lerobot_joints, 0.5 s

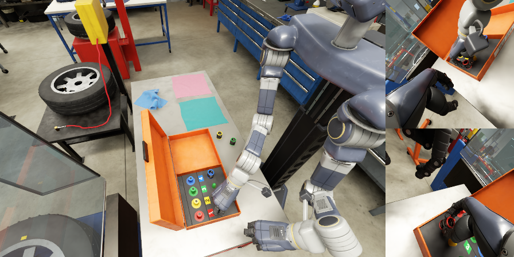R joints -64 40 19 66 -23 -67 18, 445 233 67, 1 1 -100, 86 50 1, 22, tips 15 27 124, 24 63 125, 6 65 125, -10 43 56, -22 42 51. L joints 69 21 -26 113 46 -108 -44, 376 358 144, 0 0 -100, -90 43 0, 33, tips 15 -23 125, 23 -71 126, 7 -71 125, -10 -40 66, -22 -39 60. Torso joints 625. Base. Camera 609 397 817, -16 -61 -77, -97 26 -1
{"right_j1.pos": -64.4, "right_j2.pos": 40.0, "right_j3.pos": 18.8, "right_j4.pos": 65.6, "right_j5.pos": -23.2, "right_j6.pos": -67.4, "right_j7.pos": 17.6, "right_grip.pos": 23, "right_thumb_x.pos": 15.1, "right_thumb_y.pos": 27.3, "right_thumb_z.pos": 124.2, "right_index_x.pos": 23.9, "right_index_y.pos": 62.6, "right_index_z.pos": 125.2, "right_middle_x.pos": 6.4, "right_middle_y.pos": 65.3, "right_middle_z.pos": 125.3, "right_ring_x.pos": -10.0, "right_ring_y.pos": 43.4, "right_ring_z.pos": 55.6, "right_little_x.pos": -21.9, "right_little_y.pos": 42.3, "right_little_z.pos": 51.2, "left_j1.pos": 68.6, "left_j2.pos": 20.7, "left_j3.pos": -26.0, "left_j4.pos": 113.4, "left_j5.pos": 45.5, "left_j6.pos": -108.3, "left_j7.pos": -43.8, "left_grip.pos": 34, "left_thumb_x.pos": 15.0, "left_thumb_y.pos": -23.0, "left_thumb_z.pos": 124.6, "left_index_x.pos": 23.5, "left_index_y.pos": -70.7, "left_index_z.pos": 125.5, "left_middle_x.pos": 6.6, "left_middle_y.pos": -71.3, "left_middle_z.pos": 125.3, "left_ring_x.pos": -10.0, "left_ring_y.pos": -39.9, "left_ring_z.pos": 66.1, "left_little_x.pos": -21.5, "left_little_y.pos": -38.8, "left_little_z.pos": 59.8, "t1.pos": 625.2, "forward.pos": 0.0, "left.pos": 0.0, "turn_left.pos": 0.0}

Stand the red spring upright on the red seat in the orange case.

{"right_j1.pos": -64.3, "right_j2.pos": 39.5, "right_j3.pos": 18.7, "right_j4.pos": 64.8, "right_j5.pos": -23.2, "right_j6.pos": -66.1, "right_j7.pos": 18.0, "right_grip.pos": 6, "right_thumb_x.pos": 16.3, "right_thumb_y.pos": 38.8, "right_thumb_z.pos": 121.2, "right_index_x.pos": 22.9, "right_index_y.pos": 57.4, "right_index_z.pos": 124.0, "right_middle_x.pos": 6.2, "right_middle_y.pos": 58.9, "right_middle_z.pos": 122.8, "right_ring_x.pos": -10.3, "right_ring_y.pos": 42.9, "right_ring_z.pos": 55.5, "right_little_x.pos": -21.5, "right_little_y.pos": 42.2, "right_little_z.pos": 51.2, "left_j1.pos": 68.6, "left_j2.pos": 20.7, "left_j3.pos": -26.0, "left_j4.pos": 113.4, "left_j5.pos": 45.5, "left_j6.pos": -108.3, "left_j7.pos": -43.8, "left_grip.pos": 34, "left_thumb_x.pos": 14.9, "left_thumb_y.pos": -23.1, "left_thumb_z.pos": 124.6, "left_index_x.pos": 23.5, "left_index_y.pos": -70.6, "left_index_z.pos": 125.5, "left_middle_x.pos": 6.6, "left_middle_y.pos": -71.3, "left_middle_z.pos": 125.3, "left_ring_x.pos": -10.0, "left_ring_y.pos": -39.9, "left_ring_z.pos": 65.5, "left_little_x.pos": -21.3, "left_little_y.pos": -38.8, "left_little_z.pos": 59.8, "t1.pos": 625.2, "forward.pos": 0.0, "left.pos": 0.0, "turn_left.pos": 0.0}
